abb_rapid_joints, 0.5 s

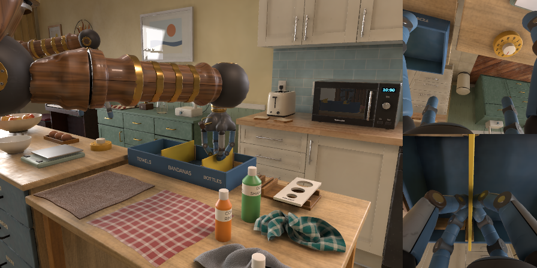R joints 23 86 -91 66 86 -87 -4, 843 -130 91, 0 0 -100, 69 72 0, 5, tips 0 -12 177, 13 2 177, 2 13 177, -11 -1 177. L joints 63 95 -78 113 85 -93 20, 679 350 269, 25 7 -97, -84 50 -18, 195, tips 0 110 179, 110 0 179, 0 -110 179, -110 0 179. Torso joints 310. Base. Camera -69 -758 437, 77 60 -23, 62 -79 0
T_ROB_R: MoveAbsJ [23.3,86.1,-90.8,65.7,86.5,-87.5,-3.8], vmax, fine, tool0;
T_ROB_R: g_MoveTo 5.2;
T_ROB_R: Set_thumb [0.0,-11.9,177.0];
T_ROB_R: Set_index [12.6,1.9,177.0];
T_ROB_R: Set_middle [1.5,12.9,176.9];
T_ROB_R: Set_ring [-11.2,-1.1,176.9];
T_ROB_L: MoveAbsJ [63.3,94.5,-77.9,113.2,85.2,-92.9,19.8], vmax, fine, tool0;
T_ROB_L: g_MoveTo 195.4;
T_ROB_L: Set_thumb [0.0,109.7,178.9];
T_ROB_L: Set_index [109.7,0.0,178.9];
T_ROB_L: Set_middle [0.0,-109.8,178.8];
T_ROB_L: Set_ring [-109.8,0.0,178.8];
Set_torso [309.9];
Set_base [0.0,0.0,0.0];

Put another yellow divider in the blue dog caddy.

T_ROB_R: MoveAbsJ [23.4,86.1,-90.7,66.1,86.5,-87.7,-3.5], vmax, fine, tool0;
T_ROB_R: g_MoveTo 12.6;
T_ROB_R: Set_thumb [0.0,-15.4,176.9];
T_ROB_R: Set_index [17.2,1.8,177.1];
T_ROB_R: Set_middle [1.6,17.1,176.8];
T_ROB_R: Set_ring [-15.2,-0.8,176.7];
T_ROB_L: MoveAbsJ [63.4,94.6,-77.8,113.3,85.2,-92.9,19.8], vmax, fine, tool0;
Set_base [0.0,-0.1,0.0];
